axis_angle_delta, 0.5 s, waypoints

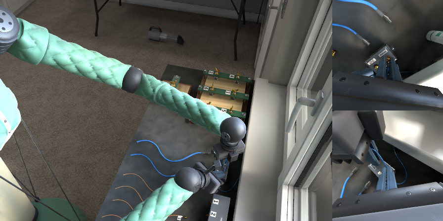R 870 232 903, 48 64 -60, 80 -60 0, 1. L 876 290 897, -1 1 -100, 78 62 0, 9. Camera 857 -421 1931, -20 65 -73, 96 29 0

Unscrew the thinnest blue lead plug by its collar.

right position: 0.0 0.0 0.0; gripper: 0.1
left position: 0.1 -0.1 0.0; rotation: -0.01 -0.01 -1.00 26.2; gripper: 1.5
